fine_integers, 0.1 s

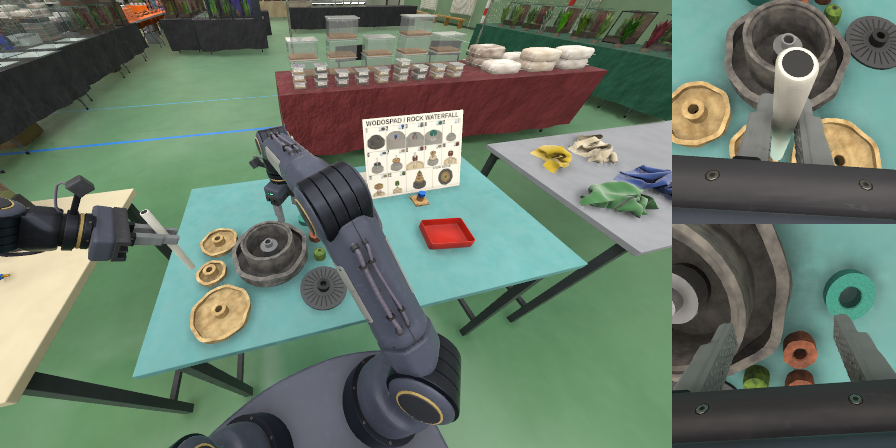R 582 -77 119, 1 0 -100, 72 -70 1, 74. L 477 195 225, 19 -74 -64, -97 -25 0, 15. Base. Head -21 47. Camera 47 -28 606, 63 -25 -73, -37 -93 0
58237,-7735,11863,28884,12223,72,7362,47671,19473,22495,19424,-15005,9038,1477,0,0,0,-3747,8199

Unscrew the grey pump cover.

55066,-3531,11868,28885,12237,18,7218,47649,19490,22511,19434,-15010,9053,142,8,8,-1,-3742,8199
